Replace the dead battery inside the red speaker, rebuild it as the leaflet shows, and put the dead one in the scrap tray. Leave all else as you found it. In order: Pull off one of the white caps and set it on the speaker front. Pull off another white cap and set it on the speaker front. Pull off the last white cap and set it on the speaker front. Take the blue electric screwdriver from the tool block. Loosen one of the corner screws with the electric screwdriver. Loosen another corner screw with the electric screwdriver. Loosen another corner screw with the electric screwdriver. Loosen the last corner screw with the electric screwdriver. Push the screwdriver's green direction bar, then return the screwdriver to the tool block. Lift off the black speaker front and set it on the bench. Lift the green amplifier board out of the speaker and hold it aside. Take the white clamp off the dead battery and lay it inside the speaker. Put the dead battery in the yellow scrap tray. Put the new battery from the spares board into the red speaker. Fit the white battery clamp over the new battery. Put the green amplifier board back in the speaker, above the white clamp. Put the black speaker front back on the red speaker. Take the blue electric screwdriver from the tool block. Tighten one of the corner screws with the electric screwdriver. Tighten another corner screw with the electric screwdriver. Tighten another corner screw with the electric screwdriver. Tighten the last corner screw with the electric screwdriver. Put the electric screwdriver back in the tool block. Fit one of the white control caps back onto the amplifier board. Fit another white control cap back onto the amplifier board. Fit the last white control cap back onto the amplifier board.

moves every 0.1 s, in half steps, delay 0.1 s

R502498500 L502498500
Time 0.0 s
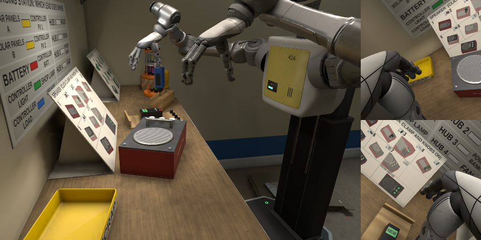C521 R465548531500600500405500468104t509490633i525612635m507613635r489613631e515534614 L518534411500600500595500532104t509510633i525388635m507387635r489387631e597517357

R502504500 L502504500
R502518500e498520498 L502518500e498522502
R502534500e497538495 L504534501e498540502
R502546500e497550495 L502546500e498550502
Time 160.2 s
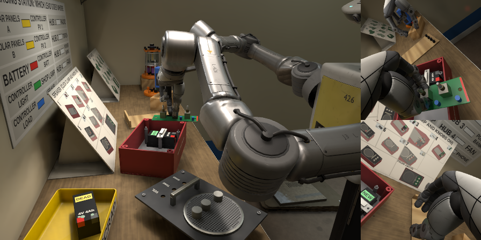C521 R494559508499600500400499502035t514525635i525576636m507577636r489543571e588524564 L492567444500600502521502402009t517462633i526435635m507439634r489454560e527548343

R514482549500494498500t499496500i500504500m500504500 L465500591502506504500t496483494
R508490521 L465504591502508502500t496483494
L470518583502506502500t496483494
L481548558t496483494
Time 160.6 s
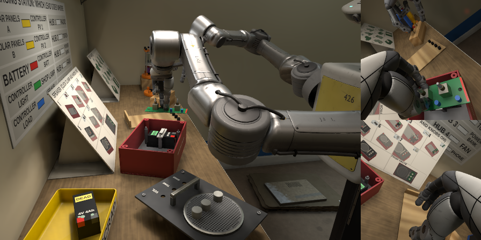C521 R496557514500600500400500499042t514522635i525580636m507580636r489543571e594522565 L486568462501600502516502401009t517462633i526435635m507439634r489454560e526546364

L488566531502502504500t496483494
L495562510t496483494
L502544500t496483494
L502520496t496483494
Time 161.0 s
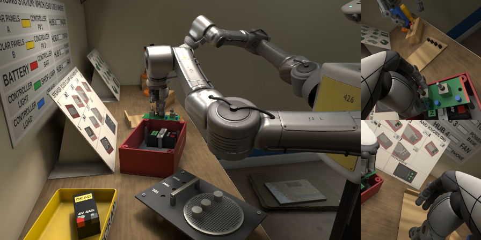C521 R496557514500600500400500499043t514522635i525580636m507581636r489543571e594522565 L483580469499600503515503401009t517462633i526435635m507439634r489454560e527553368

L502504498t496483494
Lt496483494m500499501
Lt496483494
Lt496483493m500499500
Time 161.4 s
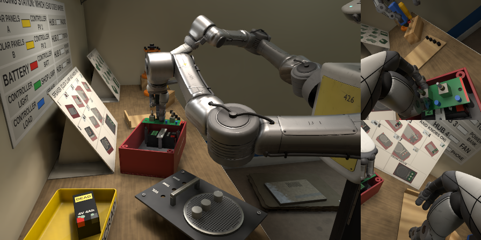C521 R496557514500600500400500499043t514522635i525580636m507581636r489543571e594522565 L483582469499600503515503401009t517462633i526435635m507439634r489454560e527554368

Lt496483494
R502496496 L502496496t496483494
L502496494t496483494
Lt496483494
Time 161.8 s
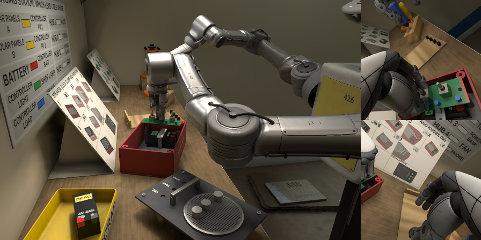C521 R496557514500600500400500499043t514522635i525580636m507581636r489543571e594522565 L483582468499600503515503401009t517462633i526435635m507439634r489454560e527554367

Lt496483494
Lt496483494
Lt496483494
L502502500t496483494i496516494
L502508500t496483494e500500504
L502514498t496483494
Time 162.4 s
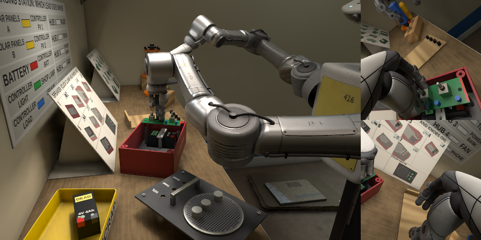C521 R496557514500600500400500499043t514522635i525580636m507581636r489543571e594522565 L483583468499600503515503401009t517462633i525435635m507439634r489454560e527554367

L502520498t496483494i498516494
L504520500t496483494
L504516502t496483494
L504512500t496483494
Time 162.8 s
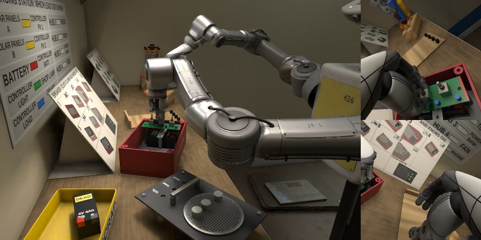C521 R496557514500600500400500499043t514522635i525580636m507581636r489543571e594522565 L483588469499600503515503401009t517462633i526435635m507438634r489454560e527557367

L502512498t496483494
L502512498t496483494
L502512498t496483494
L504508498t496483494
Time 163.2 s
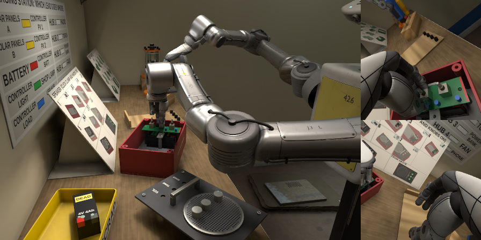C521 R496557514500600500400500499043t514522635i525580636m507581636r489543571e594522565 L483590469499600503515503401009t517462633i526435635m507438634r489454560e527558367

Lt496483494
L504500498500500498500t496483494
Lt496483494
L502500500t495483494
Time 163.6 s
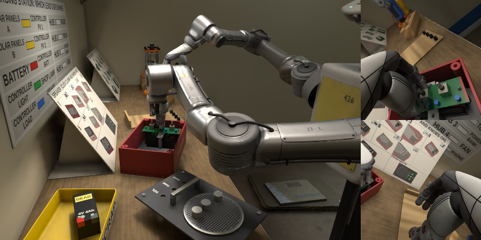C521 R496557514500600500400500499043t514522635i525580636m507581636r489543571e594522565 L483591469500600503515503401009t517462633i526435635m507438634r489454560e527559367

Lt495483494
Lt496486495i497514495
R502498498 Lt498494498i499506498
Lt500501500i501500500
Li500499500m500499500
Lm500498500
L504500498t500501500i499499500
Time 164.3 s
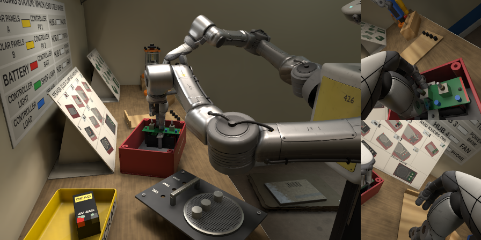C521 R496557514500600500400500499043t514522635i525580636m507581636r489543571e593522565 L483591469500600503515503401013t516464634i526433636m507437634r489454560e527559367

Lt500502500i500498500m500497500
Lt499505500i500495500m500493501r500501502
Lt499505500m500493501r500501506
Li500498500r500501507
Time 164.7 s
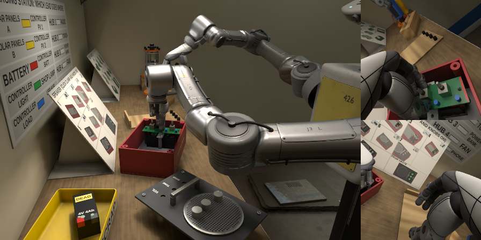C521 R496557514500600500400500499043t514522635i525580636m507581636r489543571e594522565 L483591469500600503515503401022t516468634i526428636m507431635r489455563e527559367

Lm500498501r500501506
Lt500501501r500501505
Lr500501504
hold
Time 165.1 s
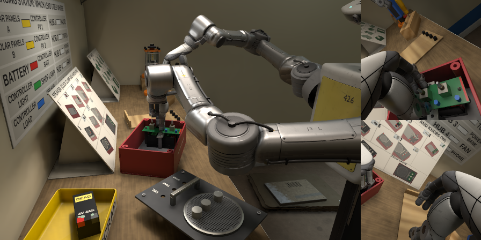C521 R496557514500600500400500499043t514522635i525580636m507581636r489543571e594522565 L483591469500600503515503401025t515470634i526428636m507429635r489456570e527559367

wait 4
R502498496 L502496498
R502502476498500500500 L502476498
R500508448494498500500e471506494 L502450498
R498514424492496501500 L503426492
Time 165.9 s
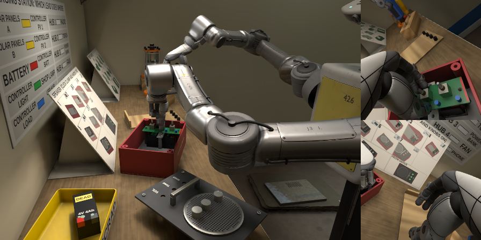C521 R495558509500600498400500499043t514521635i525580636m507581636r489543571e591523565 L483586469500600503515503401025t515470634i526428636m507429636r489456571e527556367

R499516408490496501500 L507410481
R498518402488496501500 L512426453498492498500
R498518400488496503500 L518454422494482496500
R496518400490496503500 L522482402492478495500m500499500e501488412
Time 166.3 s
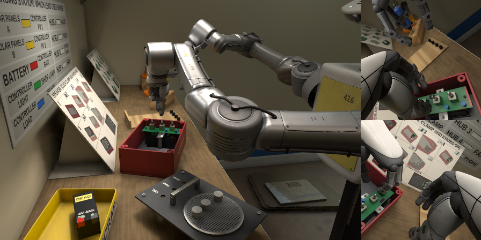C521 R494562491499600491400499496043t514521635i525580636m507581636r489543571e579528562 L485572462500600502519502402025t515470634i526428636m507429636r489456571e526549359

R496518402490496501500 L524498396492478495500e505498409
R496518402488496501500 L524506394492478495500
R498520404488496501500 L522506396492478495500
R498518404488496501500 L524504396490480495500t500501500
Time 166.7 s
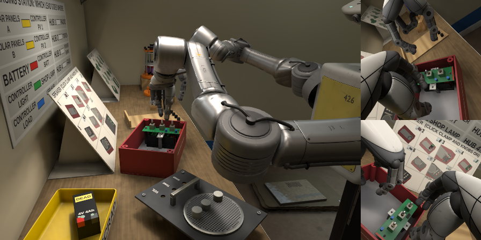C521 R493567467499598482400498493043t514521635i525580636m507581636r489543571e564535555 L490572437503600496537495407026t515470635i526428636m507428636r489456571e528549339

R498518402488496503500e434532457 L524506396489480493500
R496518402488496503500 L524506394489478493500
R496520402488496501500 L524506394492478495500
R496520402488496501500 L524504394492478495500i500499500
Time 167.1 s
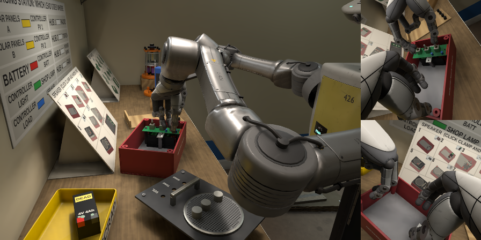C521 R492571446499597474400496491043t514521635i525580636m507581636r489543571e550541544 L495573415508599491551488415027t515471635i526428636m507428636r489456571e534549320

R498520402488498503500 L524506394489478493500
R498518402488498503500 L524506396489480493500
R498518404488496503500e451538434 L524506396492480495500
R496520404488496503500e454534431 L522508396492478495500
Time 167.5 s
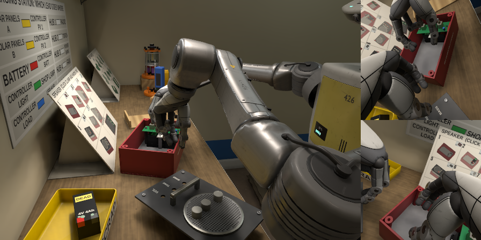C521 R491575427499594467401495489043t514521635i525580636m507581636r489543571e538550530 L499574395512598487561482423027t515471635i526427636m507428636r489456571e543548303

R496520404488496503500 L522514402490478495500
R498520404488496501500 L517526430492486495500e537500455
R498520404488496501500 L509536465
R501528410490498503500 L503530490498498498500
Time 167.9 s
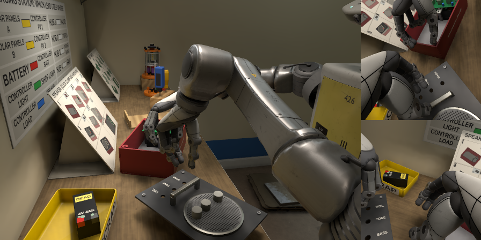C521 R490579406499591460401493487043t514521635i525580636m507581636r489543571e529557514 L503578378517597484570476432027t515471635i526427636m507428636r489456571e552548293

R503534417492498503500
R507532433e485530443 L502500502
R508526451 L504498502
R508516475
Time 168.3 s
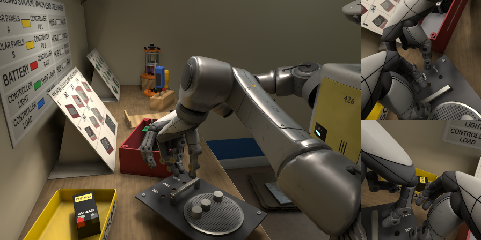C521 R491587388499590456401492485043t514521635i525580636m507581636r489543571e525564501 L503581377518597483570476433027t515471635i526427636m507428636r489456571e552549293

R504506494
hold
hold
hold
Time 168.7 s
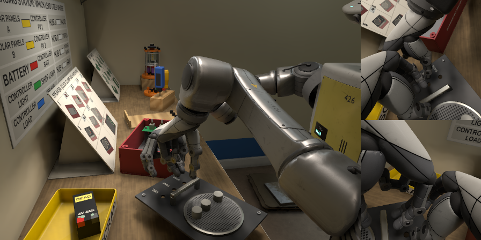C521 R491588387499590456401492486043t514521635i525580636m507581636r489543571e525565500 L503581377518597483570476433027t515471635i526427636m507428636r489456571e552549293

hold
hold
R502500506 L502498506
hold
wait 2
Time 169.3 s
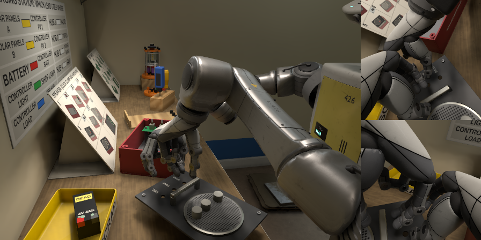C521 R491588388499590456401491486043t514521635i525580636m507581636r489543571e525565501 L503581377518597483570476433027t515471635i526427636m507428636r489456571e552549293

R502504500 L502510500500502502500t500499500i500501500
R504512500500502500500 L502522500
R504526500 L502530500
R502534500 L502534500
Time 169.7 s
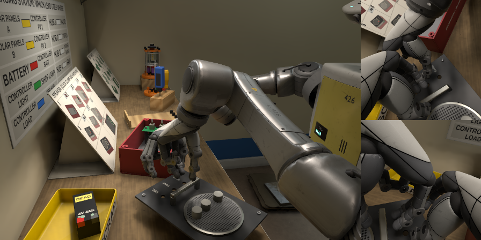C521 R491590387499590456401492486043t514521635i525580636m507581636r489543571e526567501 L503585377517597483570476432026t515470635i526428636m507428636r489456571e552551293

R502524502 L502536500
L502536502
L502522502
hold
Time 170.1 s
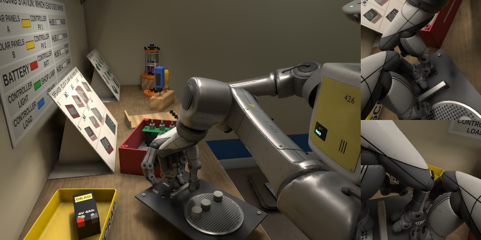C521 R491594387498590456401492486043t514522635i525580636m507581636r489543571e526570501 L503592377517597483570476432026t515470635i526428636m507428636r489456571e553555292

hold
Lt500498500i500502500m500502500
Lt500496499m499502499
Lt501489497i499506498m499506498r500500498
Lt500497500i500503500m500503500r500501500
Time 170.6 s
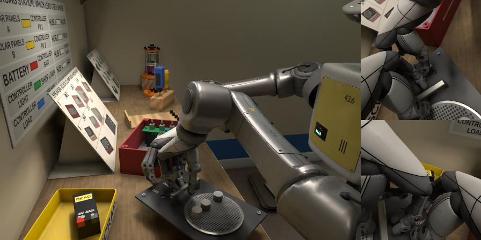C521 R491594387498590456401492486043t514522635i525580636m507581636r489543571e526570501 L503593377517597483570476432018t516465633i525432635m506431634r489456571e553556292

Lt500497500i500502500m500501500
Lt501486495i499507498m500505498r500500499
Lt503471488i498515495m499514494r500500497
Lt502475490i498512496m499512496r500500497
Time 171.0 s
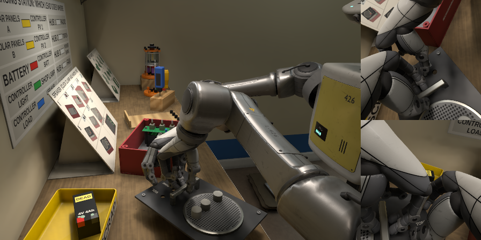C521 R491594387498590456401492486043t514522635i525580636m507581636r489543571e526570501 L503593377517597483570476432007t517459632i525436634m506435633r489457569e553556292

Lt502479491m500509496r500500497
Lt502473487i498514494m500512494r500500497
Lt503472486i498515494m500513494r500500497
R502502502 Lt503471486i498517494m499514494r500499497
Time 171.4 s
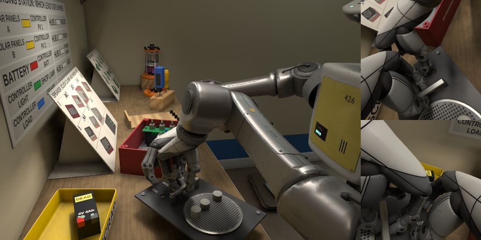C521 R491594387498590456401492486043t514522635i525580636m507581636r489543571e526570501 L503593377517597483570476432006t517459632i525437634m507436634r489457565e553556292

R502506502 Lt503471486r500499497
R502506502 Lt503470486i497517493m499515493r500499497
Lt503470486r500499498
Rt500499500 Lt503470486
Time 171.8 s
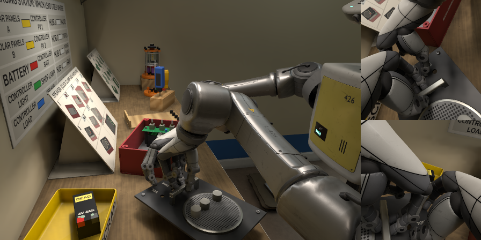C521 R491595387499590456401492486042t514522634i525580636m507581636r489543571e527570501 L503593377517597483570476433006t517458633i525436635m508436634r489455561e553556292

Rt500499499 Lt503471486r500498499
Lt503471485i497518492
Lt503471485
Rt500499500 Lt503471486
Lt503471486
Lt503471486
Lt503471486
Rt500499501 L502494502t503471486
Lt503471486
R502496502 L500486502t503471486
R502486500 L502476500t503471485
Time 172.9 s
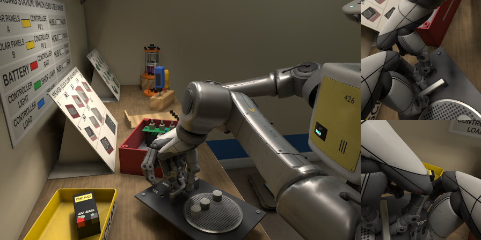C521 R491595387499590456401492486043t514521634i525580636m507581636r489543571e526570501 L503593377517597483570476433006t517459633i526436635m508436634r489453560e553555292

R502472500 L502462500t503470485
R504460502e494472500 L502448502t504470485
R502444504e492460501 L500422504t504470485
R502426504e490448495 L500406504t504470485
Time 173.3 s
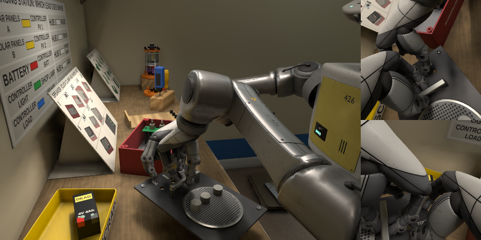C521 R491584387499590456401492486043t514521634i525580636m507580635r489543571e525563500 L503581377517597483570477432007t517459633i526436635m508436634r489453560e552550292

R501418508e492446499 L499400510500502500500t504470485
R498416520500502500500e497444510 L496404520t504470485m497516492
R496430544500510500500 L491418543500510500500t504470485
R496454577500522500500 L485442569500522500500t504470485
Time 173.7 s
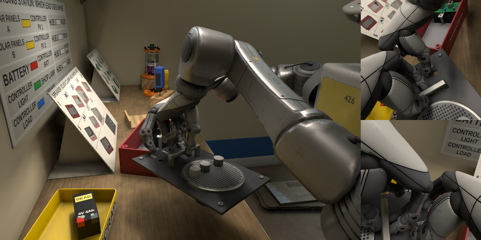C521 R490568391497590456401492490042t514522634i525580636m507581636r489543571e524551503 L501565381516597483568477430007t517459633i526436635m505436634r489453560e548540298

R496478597500530500500t500498500 L483466588500530500500t504470485
R494496605500532500500m500499499 L481484594500532500500t504470485
R494502603500532500500e527498564 L481490594500530500500t504470485m501515492
R496504601502530500500t500497500e529496562 L481492594500530500500t504470485
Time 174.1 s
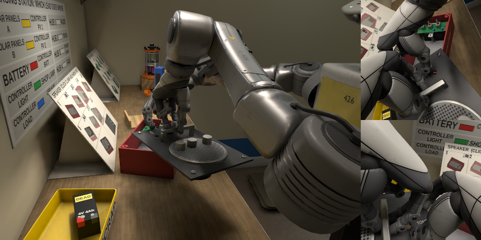C521 R488565413487589457401492512042t514522634i525580636m507580635r489543571e529549516 L497562400512597479550476417007t517459633i526436635m506436634r489453560e537539315

R498504598502530500500e531496560 L481492592500530500500t504470485
R498504598500532500500m500500501 L481492592500530502500t504470485
R498504596500532500500 L483490592502530502500t504470485
R497502594502530500500 L483490590502530502500t504470485
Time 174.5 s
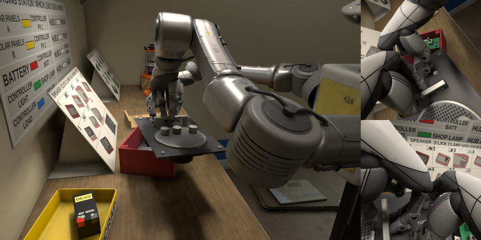C521 R487565434478589460406492534042t514522634i525580636m507580635r489543571e537549529 L492562419508597477530476408007t517459633i526436635m507436634r489453560e530538334

R499504590502530500500m500501501 L483492590502530502500t504470485
R499504588502532500500e534492543 L485492587500530500500t504470485
R499504588502532500500t499497501 L485490585500530500500t504470485
R499502586502532500500m500501500 L485490585502528502500t504470485
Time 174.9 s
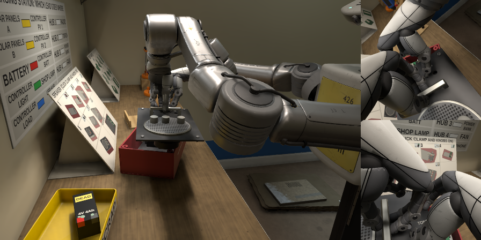C521 R485565456468589468418491556043t514521634i525580636m507579635r489543571e545547540 L487563441502597476505476403007t517459633i526436635m507436634r489453560e527536355

R501502584502532500500 L485490583502528502500t504470485
R501504582502530500500 L485490583500530502500t504470485
R500514570502526500500m500502501 L488500571500526502500t504470485
R500532550500520500500 L492518551502518502500t504470485
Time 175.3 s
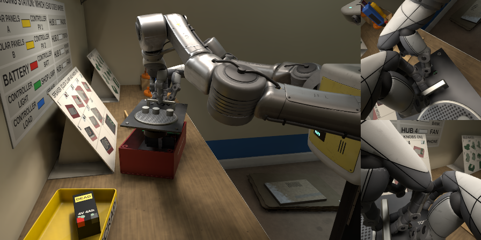C521 R485567473463589475430491571043t514521634i525580636m507580635r489543571e552546547 L483564458497597476486476404007t517459633i526436635m507436634r489453560e529533378

R500546526500512500500e513518511 L496532524502510502500t504470485e507510540
R501550508502506500500 L498538506t504470485e501518512
R504540500 L502528498500502502500t504470485e500516502
R504522498 Lt504470485
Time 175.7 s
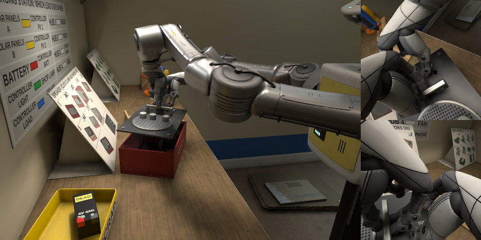C521 R484574475462589476433491574043t514521634i525580636m507580636r489543571e554549549 L482572460496597476483476404007t517459633i526436635m507436634r489453560e529537382

Rm499501500 Lt504470485
Lt504469485
R504502498t500499500 Lt504470485
L504492496t504470485
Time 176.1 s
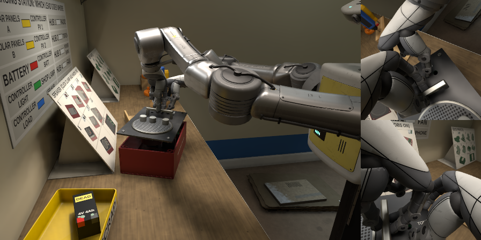C521 R484575475462589476433491574045t514520634i525580636m506581635r489543571e554550549 L482573460496597477483476404007t517459633i526436635m507436634r489453560e529537382

R502504498500500498500 L504494496500498498500t504470485i496518492
R500514494499496492500t500500499 L501504492497496492500t504470485
R497524490499494488500 L499512490497494488500t504470485
R497518492499494490500t500501500 L499508492497494492500t504470485
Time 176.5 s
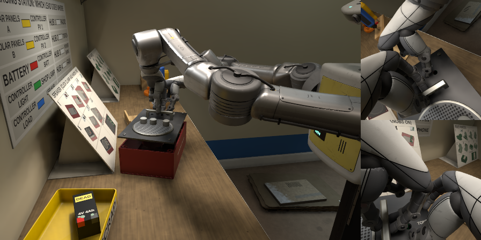C521 R484578474467591475431495572045t514520634i525580636m506581635r489543571e554550548 L482575459501597476484476404007t517459633i525436635m507436634r489453560e529538383

R502508496500498496500i500499500 Lt504470485
Rt500506499i500497499m500497499r500500499 Lt504470485
Rt501511498i500495499m500494498r500500497 Lt504470485
Rt501510499m500494499r500500497 Lt504470485
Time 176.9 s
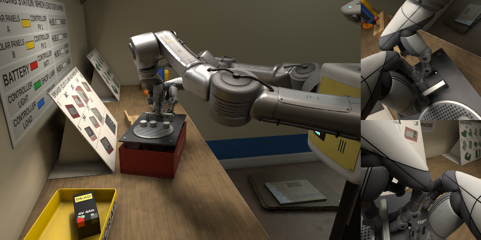C521 R484579474468591474430496572036t515526633i525577635m507579634r489543570e554551548 L482576459503597475485476404007t517459633i524436635m507436634r489453560e529538383

Rt500504500i500499500m500497500r500500497 Lt504470485
Rt499498501i500502501m500500501r500500497 Lt504470485
R506500500500502502500t499495501m500502501r500500497 L506492500500502504500t504470485
R506508500500502504500t499495501i500502500r500501498 L508498501t504470485
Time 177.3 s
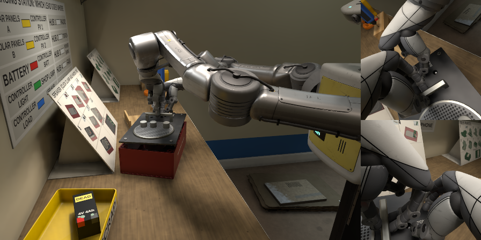C521 R484579474468591474431496572033t515529633i525578635m507577634r489543565e554551548 L482576459502597476484476404007t517459633i524436635m507436634r489453560e529538383

R504520500t499496501r500501500 L506510500t504470485
R504522500t499497500i500501500m500502501r500501502 L504512498t504470485
Rt499496500i500501500 L502504498t504470485
R502504498r500499502 Lt504470485
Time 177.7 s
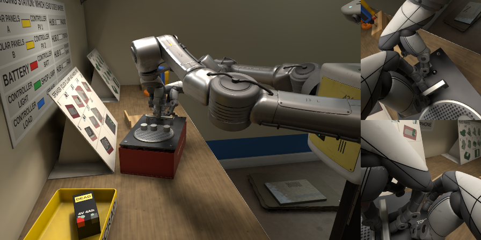C521 R484582475467591475431495572038t514525634i525579635m507578635r489545567e554553549 L482579459501597476484476404007t517459633i524436635m507436634r489453560e529541382

Rr500499502 Lt504470485
Lt504470485
Rr500500502 Lt504470485
Ri500501500 Lt504470485
L506492496t504470485
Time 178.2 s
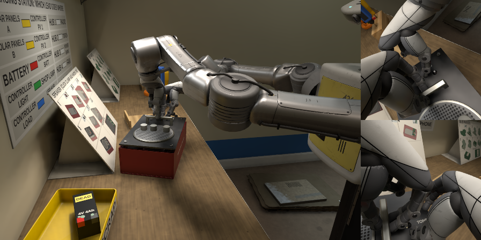C521 R484582474467591475431495572039t514524634i525580635m507578635r489544569e554553548 L482579459501597476484476404007t517459633i524436635m507436634r489453560e529541382

Lt504470485
L506492494t504470485
L504490496t504470485
Lt504470485
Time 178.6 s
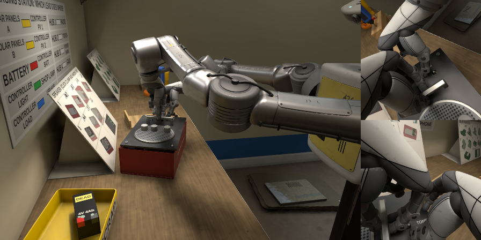C521 R484582474467591475431495572040t514523634i525580635m507578635r489544570e554553548 L482579459501597476484476404007t517459633i524436635m507436634r489453560e529541381

Lt504470485
Lt504470485
R504502500498504498500 L504492500498504500500t504470485
R504504502498506498500 L502494502498506500500t504470485
